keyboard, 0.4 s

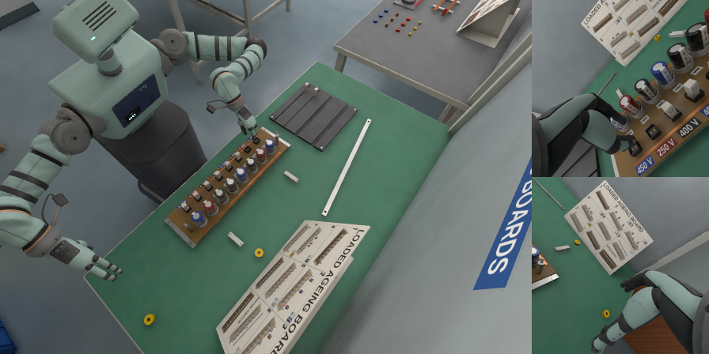R -404 601 98, 0 100 0, 84 0 -55, 81, tips 13 -10 103, 18 89 104, 3 90 105. L -84 734 555, 0 100 -1, -78 0 63, 13, tips 13 -21 104, 12 -57 106, 5 -36 58. Base. Camera 832, -3 89 46, 100 3 0

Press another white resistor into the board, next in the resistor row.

R> w1 L> d70 r1 w88 middle 0 0 1
